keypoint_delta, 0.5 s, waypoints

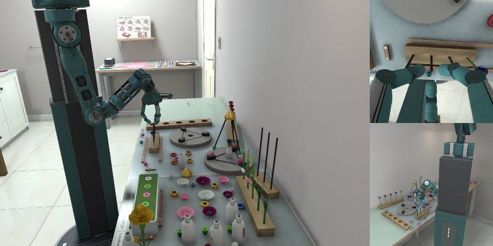R -171 496 1314, 0 100 0, -40 0 -92, 25, tips 0 -20 153, 18 11 153, -18 10 153. Base. Camera 620, -1 36 93, 100 3 0

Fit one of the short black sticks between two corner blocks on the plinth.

R499529499491500478510500523t500515493i481488490m519488490 B500500500
